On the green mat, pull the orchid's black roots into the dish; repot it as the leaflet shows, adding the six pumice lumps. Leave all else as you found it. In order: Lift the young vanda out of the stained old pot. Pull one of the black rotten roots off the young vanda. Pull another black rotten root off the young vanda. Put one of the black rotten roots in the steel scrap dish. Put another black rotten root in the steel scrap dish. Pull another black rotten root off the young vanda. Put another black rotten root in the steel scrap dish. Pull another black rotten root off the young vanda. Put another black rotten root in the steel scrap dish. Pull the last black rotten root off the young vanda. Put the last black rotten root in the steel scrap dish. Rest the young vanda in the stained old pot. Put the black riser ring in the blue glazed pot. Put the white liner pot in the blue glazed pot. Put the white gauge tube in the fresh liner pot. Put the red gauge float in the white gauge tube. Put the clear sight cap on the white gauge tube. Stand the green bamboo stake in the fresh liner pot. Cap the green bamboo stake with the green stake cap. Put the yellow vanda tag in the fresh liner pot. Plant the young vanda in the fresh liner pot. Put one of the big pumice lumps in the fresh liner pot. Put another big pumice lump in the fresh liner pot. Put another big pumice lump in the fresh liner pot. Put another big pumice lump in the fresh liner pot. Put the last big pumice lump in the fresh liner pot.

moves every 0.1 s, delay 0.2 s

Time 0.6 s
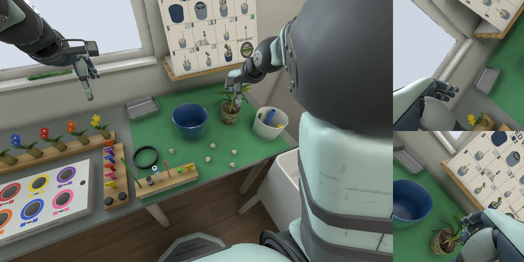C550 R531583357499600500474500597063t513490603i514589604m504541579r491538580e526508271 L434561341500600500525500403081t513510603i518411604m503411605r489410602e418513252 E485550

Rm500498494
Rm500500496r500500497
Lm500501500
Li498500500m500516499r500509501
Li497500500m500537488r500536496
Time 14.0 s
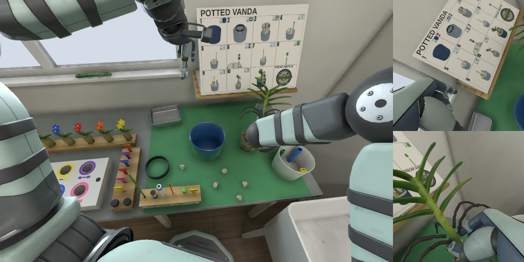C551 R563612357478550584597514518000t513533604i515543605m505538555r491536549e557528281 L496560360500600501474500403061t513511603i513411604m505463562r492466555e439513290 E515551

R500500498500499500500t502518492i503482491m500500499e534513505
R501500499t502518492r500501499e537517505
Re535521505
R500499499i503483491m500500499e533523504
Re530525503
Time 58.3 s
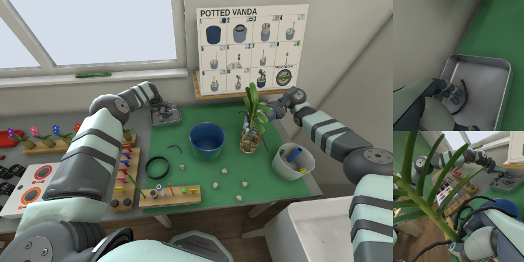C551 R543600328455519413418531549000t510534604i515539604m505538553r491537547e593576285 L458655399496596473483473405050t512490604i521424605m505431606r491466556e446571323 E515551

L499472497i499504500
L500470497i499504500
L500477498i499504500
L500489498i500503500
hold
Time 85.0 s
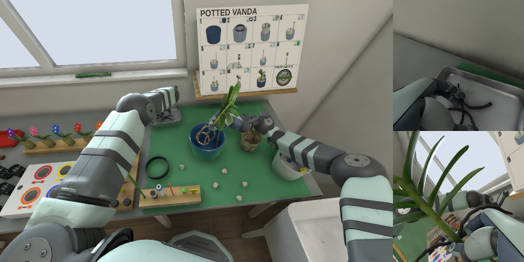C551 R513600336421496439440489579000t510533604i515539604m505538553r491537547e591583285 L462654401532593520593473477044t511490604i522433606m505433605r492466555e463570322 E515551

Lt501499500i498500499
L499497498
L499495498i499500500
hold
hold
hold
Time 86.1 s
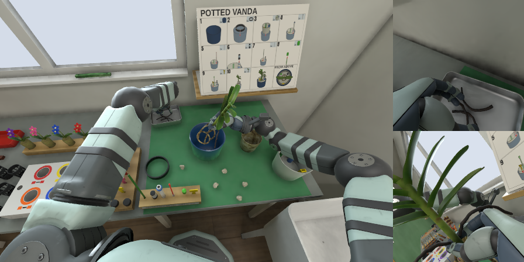C551 R514602338414496449449491586000t510533604i515539604m505538553r491537547e593580284 L462645400533592519593472475036t512485605i520437605m505436605r492466555e459557321 E515551

R503511512498519499500 L515481474499513488500t501490498i500504499m500504499r500500498
R503511513498519499500 L515484474499514488500t500499500i500502500m500502500r499500500
R503512512498518498500 L516483474499514487500t500497500i500504500m500504500r500500501
R502510510499516499500 L516483474499514487500t500496499i500502500m500502499r500500501
R502507507499513499500 L516483475499514488500t500501500i500501500m500501500
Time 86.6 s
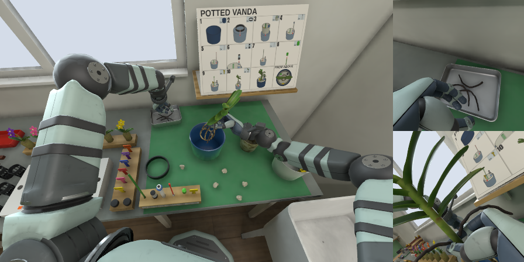C551 R515609347402496482482495598000t510533604i515539604m505538553r491537547e597578282 L471632387555583507577454455018t513475604i520445605m505445605r491466555e442540315 E515551

R501504503499507499500t508513496i502491496 L516484475499514488500t500498500i500501500m500501500
Rt507511497i501494498 L516484475499513487500t501492498i499505499m500505499r500500498
L516484475499513487500t500501500i501500500m501500500r500500499
R500499499i501492497 L516483475499514488500t500494498i500504499m500503499r500500499
Rt506510497 L516483475499514488500t499505502i501498501m500498501r500500501
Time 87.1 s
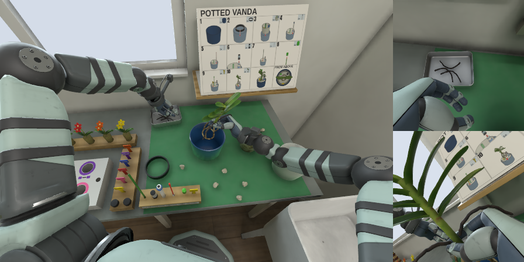C551 R516612351400498497497497600000t511533605i514541605m505538553r491537547e598578281 L480623374573568490550438440010t513471603i519448605m505448604r492466555e427535308 E515551

L516484475499514488500
L516484475499514488500
L516484475499514487500t500502500
L517483475500513487500
L517484475500513488500
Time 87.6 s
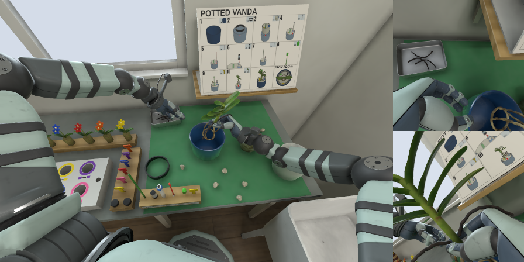C551 R516612351400498497497496600000t511533605i514540605m505538553r491537547e598578281 L489614360581550468517429432015t512475605i520447606m505447605r492466555e418536304 E515551

L517484475499514488500
L517485476499513488500
L520491477499510491500
L521498480499506495500
L513500488500503498500
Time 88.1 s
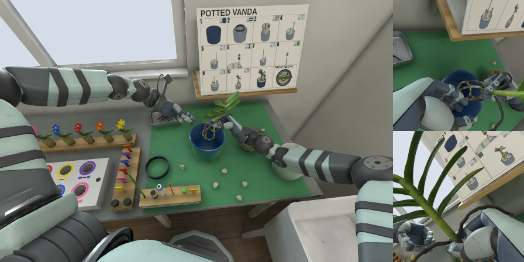C551 R516612351400498497497497600000t511533605i514540605m505538553r491537547e598578281 L499605346580531448484428432016t512475604i520447606m505447605r492466555e413539303 E515551

L505499495
hold
hold
R500499499
hold
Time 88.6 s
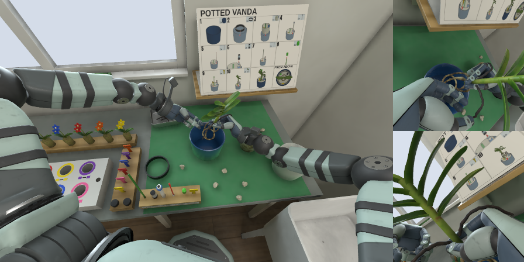C551 R516612351400498497497497600000t511533605i514540605m505538553r491537547e598578281 L504605342578528445479428433016t512475604i520447606m505447605r492466555e414540304 E515551

Rt505510497i502491496 L500500499
R501499499 L501500499
L501500499
hold
R500499499
hold
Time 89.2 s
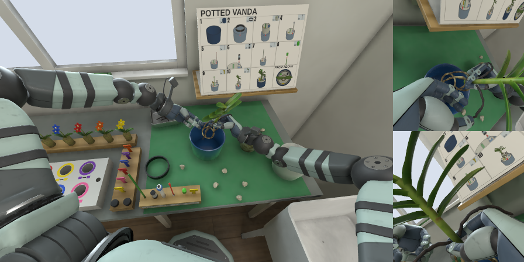C551 R516612351400498497497496600000t511533605i516539604m505538553r491537547e598579281 L504605342578528445479428434016t512475604i520447606m505447605r492466555e414540304 E515551

L503501498498501499500
L508502496496502498500
L512503493496502499500
L515504489
L513503489499501500500
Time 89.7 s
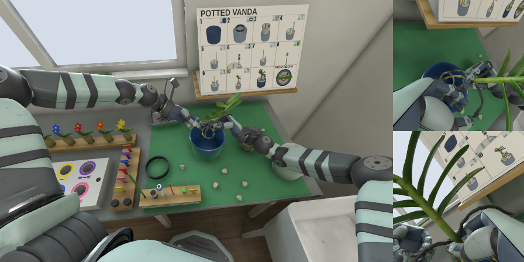C551 R516612351400498497497497600000t511533605i516539604m505538553r491537547e598579282 L506606341578525442477426437016t512475604i520447606m505447605r492466555e416541306 E515551

hold
L501500498
hold
hold
Lt500497500i500504500m500503500
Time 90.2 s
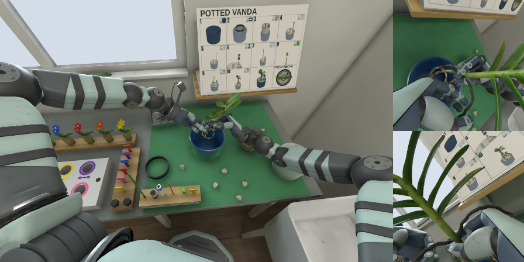C551 R516612351400498497497496600000t511533605i516539604m505538553r491537547e598579282 L510607338577524441476425438016t512475604i520447606m505447605r492466555e418542308 E515551

Lt500495500i500506500m500505500
Li500506500
Lt500496500i500506499m500505500
Lt500496500i500506499m500505500
Lt500496500i499505500m500505500
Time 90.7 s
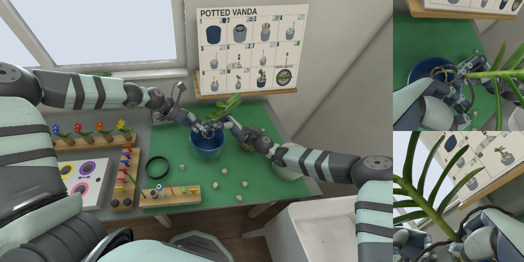C551 R516612351400498497497496600000t511533605i516539604m505538553r491537547e598579282 L510607338577524441476425438005t513470604i520453606m505452605r492466555e418542308 E515551

Rt505511496 Lt500499500i499500500m500505500
Lt502480491i497510495m499509494r500500499
Lt506462476i495520488m498518487r500500497
Rt505510497i500491496 Lt510453459i493527481m498524480
Lt509455461
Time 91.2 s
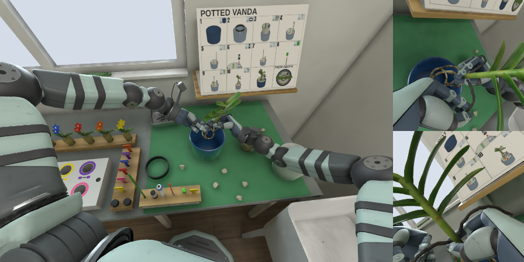C551 R516612351400498497497497600000t511533604i516539604m505538553r491537547e598578282 L510607338577524441476425438000t513467604i520456606m505456605r492466554e418542308 E515551

Li494523484m498522483r500500498
Rt505511497 Lt509460463r500500498
Lr500500498
Lt509465467i493523485m498520485r500500498
L499498497t507477478i494518488m499508495r500500498
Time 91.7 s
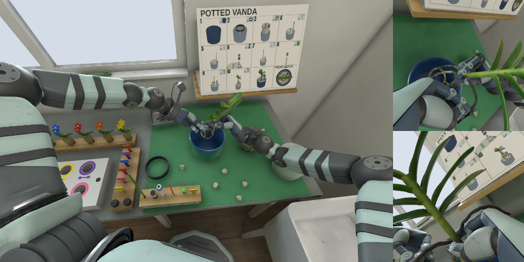C551 R516612351400498497497496600000t511533605i517539604m505538553r491537547e598578281 L510607338577524441476425438000t513447594i518464601m504470595r492466551e418541308 E515551

L498495493t506482484i495516490m499504499r500499498
L497493491r500499498
L497493490t507481483m499506497
L496493490t507480481i494517488m499507495r500499499
L496493490t505484487i496515490m499505497r500499498
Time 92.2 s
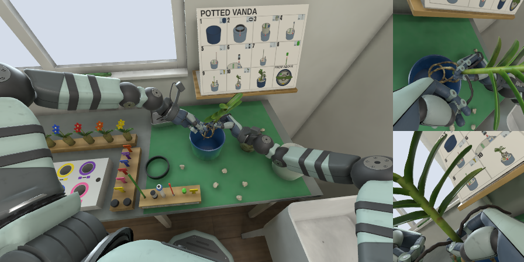C551 R516612351400498497497496600000t511533605i517539604m505538553r491537547e598579282 L509605335577524441476425438000t513444592i518465601m504472595r492465548e416540305 E515551

L496493490t503489493i497512493m499502499
L497493490t502494498i499509495m499499501r500499498
L498495492t500499502i500507496m499497502r500499498
L499497496t499504505i502504497m499494503
Lt498512509i505501498m499491505r500499498
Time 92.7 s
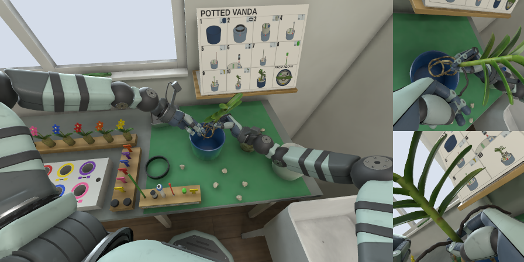C551 R516612351400498497497496600000t511533605i517539604m505538553r491537547e598579282 L507602331577524441476425438000t512443594i517463602m503471597r492464545e412538302 E515551

Lt497519510i506497499m498488506r500499499
Li503497500r500500502
Lr500501504
Lm499497502r500501504
Lr500501504
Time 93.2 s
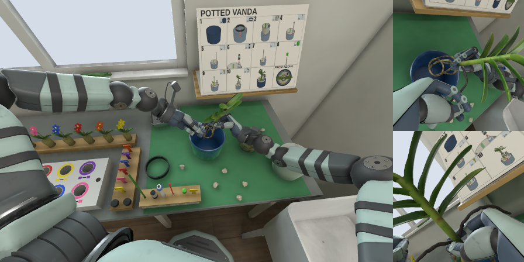C551 R516612351400498497497497600000t511533605i517539604m505538553r491537547e598579282 L507602331577524441476425438000t512454602i521461601m503462601r492464546e412538302 E515551

hold
Lm500497501r500501502
hold
hold
R501500499500502500500 Lt497509503i501502499m499496502r500500501
R502501499500504499500 L498499500t497513504i502496500m499492502r500500502
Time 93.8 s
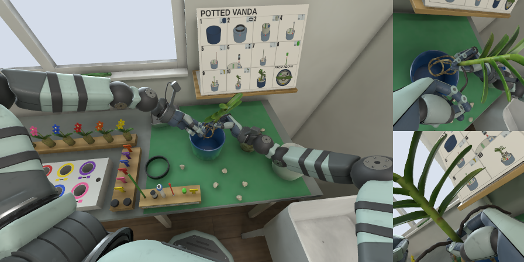C551 R516612351400498497497496600000t511533605i517539604m505538553r491537547e598579282 L507602331577524441476425438000t513454602i521461601m503462601r492465550e412538302 E515551

L490496506t496519505i503489502m500486503r500501504
R501499499500501499500 L482494515t496520505i504486502m500484503r500501504
L482499525502498500500i502489501
L489506531504497501500t500507501
L503510521504498501500t501502500i499498501m501499501
